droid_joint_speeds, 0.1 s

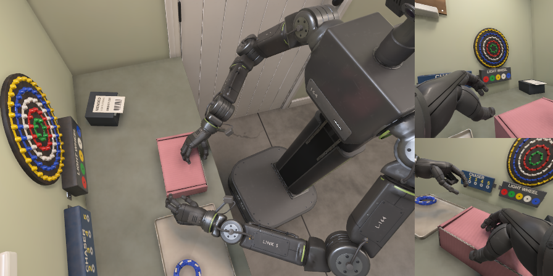R joints 7 37 -37 115 10 -44 66, 477 -106 90, 20 48 -85, 98 -9 18, 51, tips 13 6 105, 18 68 105, 3 71 105, -10 73 103, -23 69 91. L joints 43 32 -67 79 -24 7 115, 595 10 146, 17 -78 -60, -84 20 -50, 33, tips 12 -17 104, 20 -62 105, 5 -62 105, -8 -34 55, -18 -34 49. Torso joints 829. Base. Camera 637 214 1005, -23 -37 -90, -91 42 5

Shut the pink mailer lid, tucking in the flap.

[-0.12, 0.27, 0.27, 0.04, -0.18, 0.07, 0.08, 0.57, 0.004, 0.038, 0.004, 0.000, 0.000, 0.000, 0.000, -0.034, 0.000, 0.003, -0.050, -0.008, 0.000, 0.000, 0.000, 0.00, 0.00, 0.00, 0.01, 0.00, -0.01, 0.00, 0.59, 0.000, 0.000, 0.000, 0.000, 0.000, 0.000, 0.000, 0.000, 0.000, 0.000, 0.000, 0.000, 0.000, 0.000, 0.000, 0.000, 0.000, 0.000, 0.00]
